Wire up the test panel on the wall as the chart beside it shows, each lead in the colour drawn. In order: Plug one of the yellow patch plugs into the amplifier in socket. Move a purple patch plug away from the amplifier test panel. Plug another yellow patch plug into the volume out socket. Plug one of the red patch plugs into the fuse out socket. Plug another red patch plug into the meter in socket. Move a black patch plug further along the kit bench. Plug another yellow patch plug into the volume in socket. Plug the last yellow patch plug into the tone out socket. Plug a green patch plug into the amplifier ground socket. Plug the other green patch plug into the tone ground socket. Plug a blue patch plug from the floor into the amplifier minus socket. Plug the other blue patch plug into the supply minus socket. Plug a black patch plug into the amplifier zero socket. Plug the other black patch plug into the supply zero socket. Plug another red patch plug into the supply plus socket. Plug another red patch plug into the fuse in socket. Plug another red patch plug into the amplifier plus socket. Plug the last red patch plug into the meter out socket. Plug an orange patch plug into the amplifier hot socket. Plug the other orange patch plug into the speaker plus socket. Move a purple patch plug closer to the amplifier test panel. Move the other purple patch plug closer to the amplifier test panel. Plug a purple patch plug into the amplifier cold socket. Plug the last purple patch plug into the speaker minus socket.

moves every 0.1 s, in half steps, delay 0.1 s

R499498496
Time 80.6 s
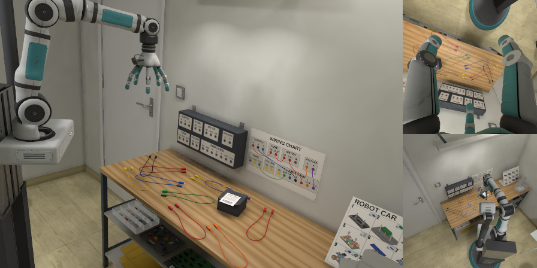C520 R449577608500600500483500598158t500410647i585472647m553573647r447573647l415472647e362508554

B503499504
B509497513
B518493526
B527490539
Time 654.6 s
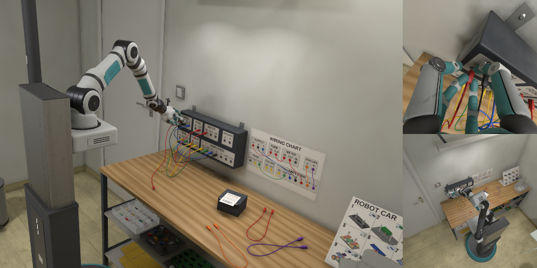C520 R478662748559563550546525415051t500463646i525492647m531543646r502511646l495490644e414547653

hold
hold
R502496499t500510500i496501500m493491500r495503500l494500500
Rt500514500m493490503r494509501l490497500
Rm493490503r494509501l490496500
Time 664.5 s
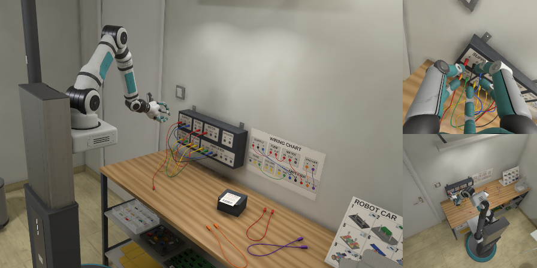C520 R459645729566538565558529424042t500471647i528491647m517523647r483524647l472491646e404531643

hold
B500499500
B500490501
B501476502
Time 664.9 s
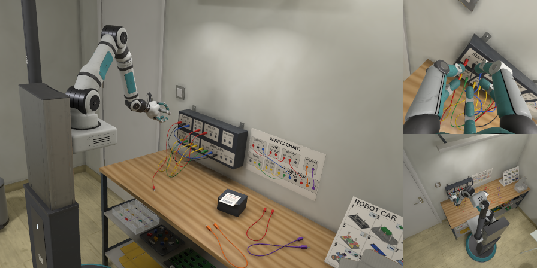C520 R460645728566538565558529424042t500471647i528491647m517523647r483524647l472491646e405531642

B501464502
B501462502
B501471502
B501487501
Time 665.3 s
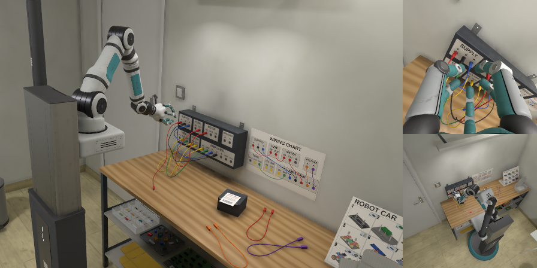C520 R471644717566538565559529424042t500471647i528491647m517523647r483524647l472491646e415530631

R488502509
hold
hold
hold
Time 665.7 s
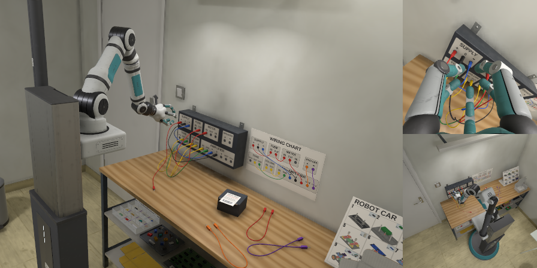C520 R469645719566538565559529424042t500471647i528491647m517523647r483524647l472491646e415531632

hold
hold
hold
hold
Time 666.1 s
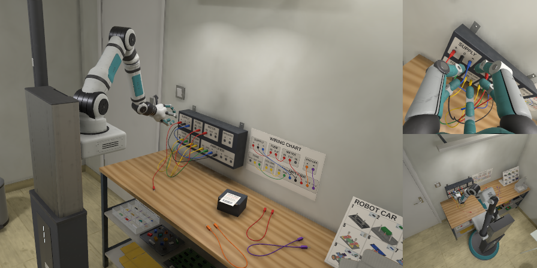C520 R470645718566538565559529424042t500471647i528491647m517523647r483524647l472491646e415531632

hold
R497504486501510504500
R493514475504522505500
R487524466505532509500
